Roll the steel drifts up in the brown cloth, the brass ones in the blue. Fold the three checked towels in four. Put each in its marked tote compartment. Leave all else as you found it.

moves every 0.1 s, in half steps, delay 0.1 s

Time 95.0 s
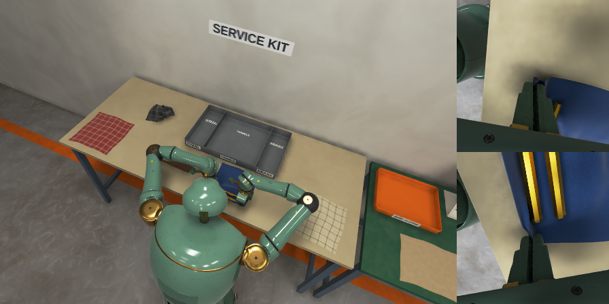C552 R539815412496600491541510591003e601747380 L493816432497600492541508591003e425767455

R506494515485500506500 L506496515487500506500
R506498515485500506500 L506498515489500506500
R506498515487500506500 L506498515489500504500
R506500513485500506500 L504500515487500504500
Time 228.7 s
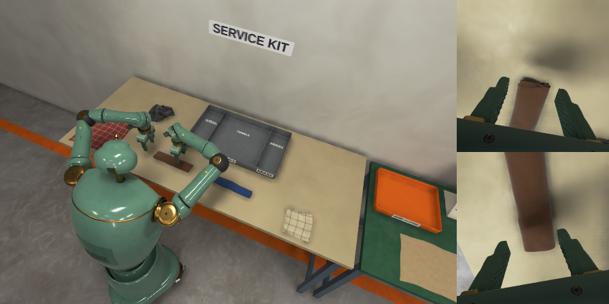C552 R449800476500600500536500593062e505743426 L401800494500600500536500593060e333751494

B501569501
B501568501
B501566501
B501564501
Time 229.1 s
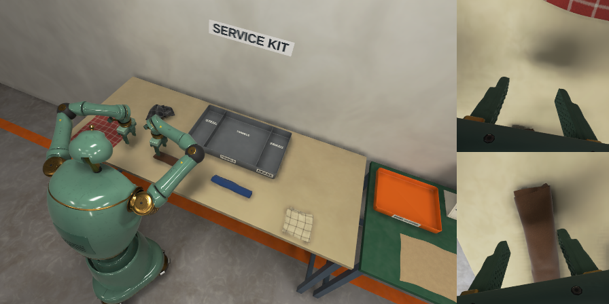C552 R421800487500600500535500594062e477743438 L373800505500600500536500593060e304751506

B501562501
B501560500
B501558500
B501556501
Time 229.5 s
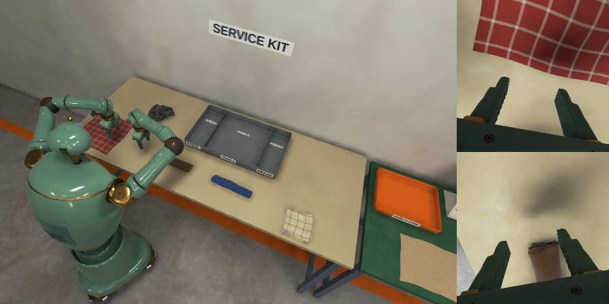C552 R395800497500600500535500594062e452743448 L348800516500600500536500593060e279751516

B501554501
B501551500
B501548500
B501546501
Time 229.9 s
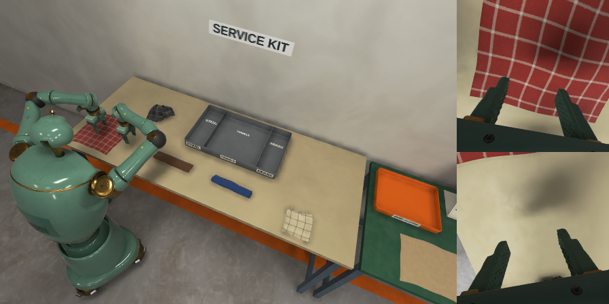C552 R374800506500600500535500594062e430743457 L326800524500600500536500593060e257751525

B501544501
B500541500
B500537500
B501534500
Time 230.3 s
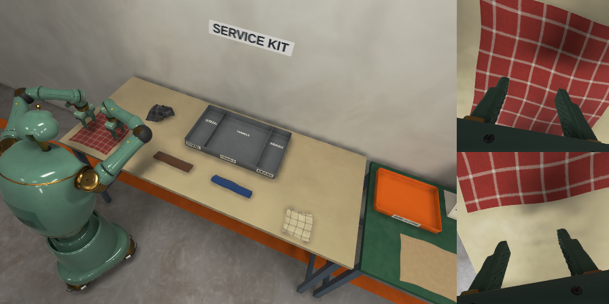C552 R356800513500600500535500594062e412743464 L309800531500600500536500593060e238751532

B501531500
B500528500
B500524501
B501521501
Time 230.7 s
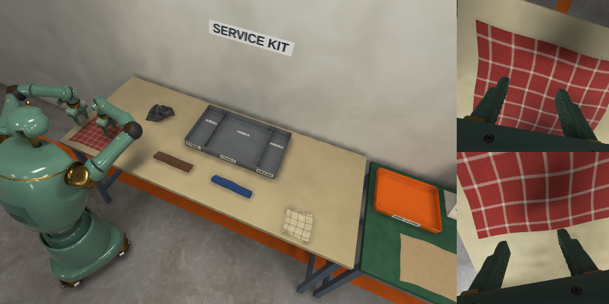C552 R344800518500600500535500594062e399743470 L296800536500600500536500593060e226751537

B501518500
B500515500
B500511500
B500508500
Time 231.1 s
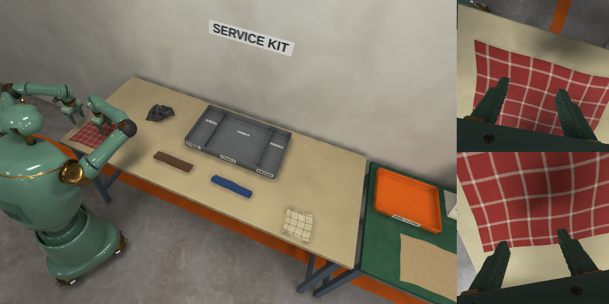C552 R337800521500600500535500594062e391743473 L289800539500600500535500594060e218751540

B500505500
hold
hold
hold
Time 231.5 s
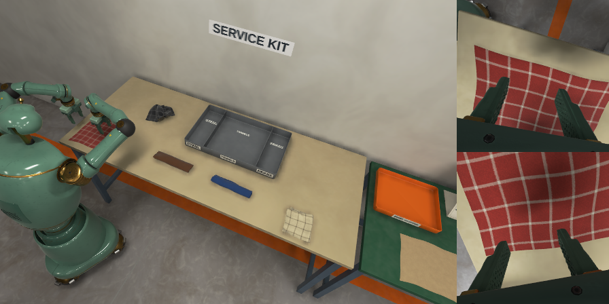C552 R336800522500600500535500594062e389743474 L288800540500600500535500594060e216751541

R511522506 L513522506
R522546512500502500500 L526546514
R528558515 L533556519500498500500
R528554515500502500500 L531554519
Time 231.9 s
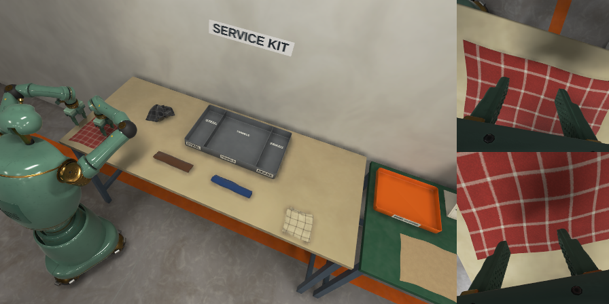C552 R339806523500600500536500593062e390746474 L292807542499600499535501594060e219754542

R526552512500504500500 L530554517
R524550512 L528550515
R515536506 L519536509
R506518501 L506518503
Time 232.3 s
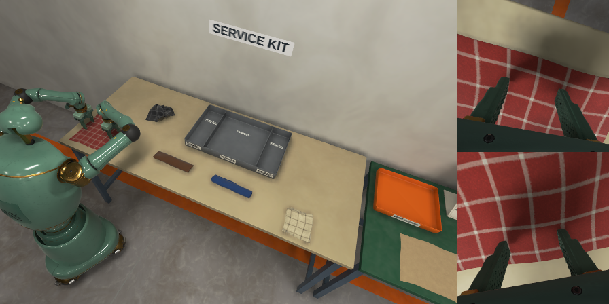C552 R345818526500600499537501593062e393753475 L298818545499600499535501594060e225762544

R498508498 L498510500
R498510500 L498510500
R500510500 L500510500
R500508498 L500510498
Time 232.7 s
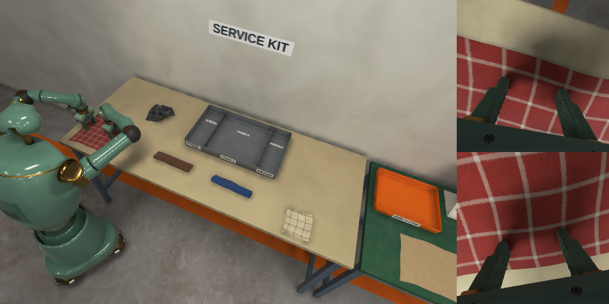C552 R345821527500600500537500593062e393755475 L298821546500600500535500594060e226765544

R498504498
R500504498500500500497
R500504498500500500496
hold
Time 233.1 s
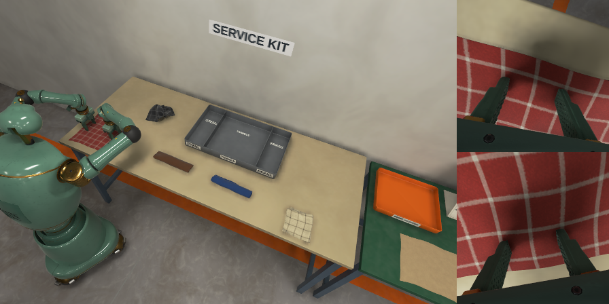C552 R345821527500600500537500593058e393755475 L298822545500600500535500594060e226765544

hold
hold
R500504500500500500496 L500504500500500500493
hold
hold
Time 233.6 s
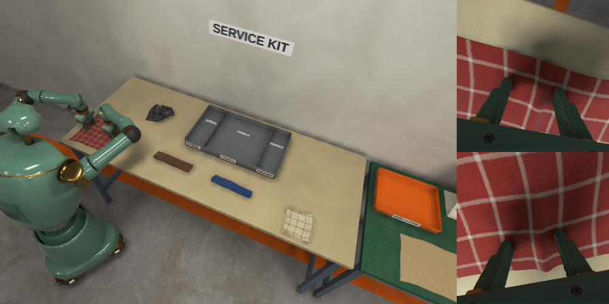C552 R345821527500600501538500593054e394755475 L298822545500600500535500594053e226765544

hold
R500504500500500500493 L500504500502500500494
hold
hold
hold
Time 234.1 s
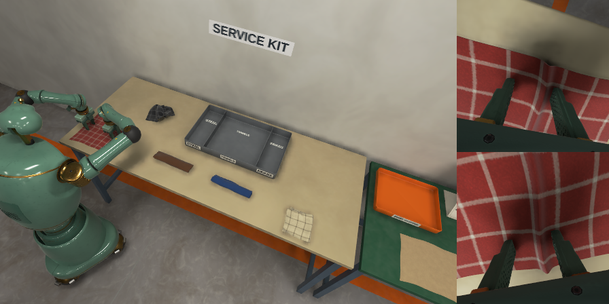C552 R345821527500600501538500593047e394756475 L298822545500600500535500594047e226765544

R500504498500500500494 L500504500500500500494
hold
hold
hold
R500504500498500500494 L498504500500500500494
